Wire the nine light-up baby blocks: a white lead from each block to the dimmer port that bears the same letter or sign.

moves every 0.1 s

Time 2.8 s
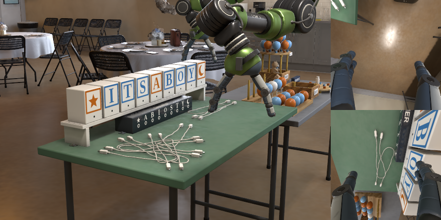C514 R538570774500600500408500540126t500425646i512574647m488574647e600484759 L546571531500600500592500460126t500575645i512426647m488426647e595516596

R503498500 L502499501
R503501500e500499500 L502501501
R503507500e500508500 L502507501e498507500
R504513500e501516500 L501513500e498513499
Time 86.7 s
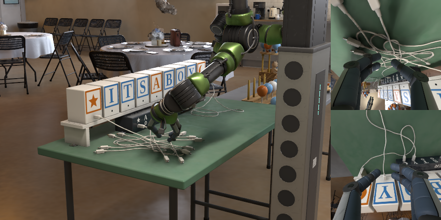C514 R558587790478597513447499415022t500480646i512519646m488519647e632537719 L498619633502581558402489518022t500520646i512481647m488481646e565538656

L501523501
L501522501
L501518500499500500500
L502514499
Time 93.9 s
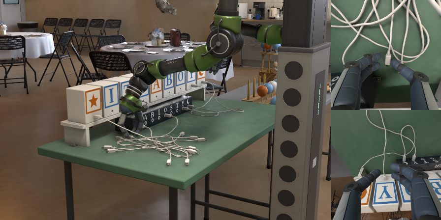C514 R558587790478597513447499415022t500480646i512519646m488519647e632537719 L466629674498600508426504433021t500519645i512481647m488481646e550540641

L504507491
hold
L503502495t500501501
hold
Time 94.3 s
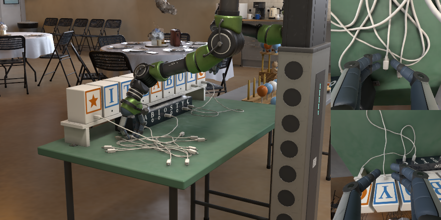C514 R558587790478597513447499415022t500480646i512519646m488519647e632537719 L467630672498600509426504433020t500519645i512482647m488481646e551540641

Lt500498501i500504500m500504500
Lt500497501i500505500
Lt500496501i500505500
Lt500495500i500505500m500504500
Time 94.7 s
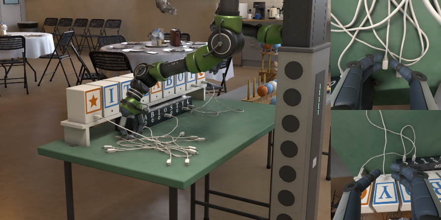C514 R558587790478597513447499415022t500480646i512519646m488519647e632537719 L466630672497600509426504433014t500517646i512485647m488484646e551540641

Lt500495500i500505500m500504500
L503502499t500495500i500505500m500504500
Lt500499500i500506500m500500501
Lt500496498i500504498m500503499
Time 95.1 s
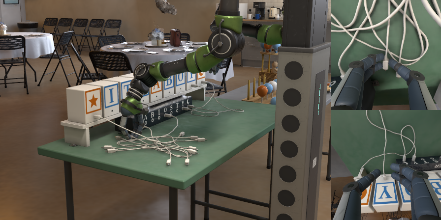C514 R558587790478597513447499415022t500480646i512519646m488519647e632537719 L467630672497600508426504433009t500514646i512489647m488487647e551540641

Lt500489495i500509496m500508497
Lt500483492i500513494m500513494
L502500499t500483493m500513495
L502490499
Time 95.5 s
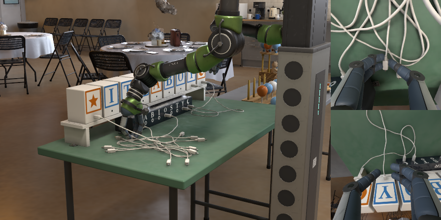C514 R558587790478597513447499415022t500480646i512519646m488519647e632537719 L467630672498600509426504433006t500512645i512490646m488488646e551540641

L501477499t500484493i500513495
L501464499
L500459499
L501469499
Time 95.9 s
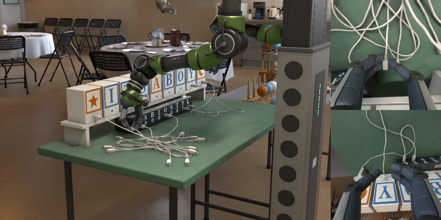C514 R558587790478597513447499415022t500480646i512519646m488519647e632537719 L467620672498600509426504433006t500512645i512490647m488487647e554540639

hold
hold
hold
hold
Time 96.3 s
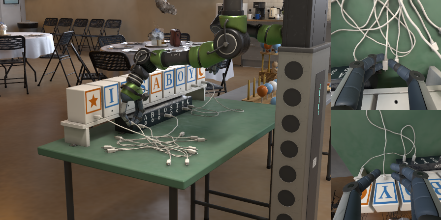C514 R558587790478597513447499415022t500480646i512519646m488519647e632537719 L467617672498600509426504433006t500512645i512490647m488487647e555540638

L512500508500499500500
L525501518500498499500
L540502528501496499500
L548503534501495498500
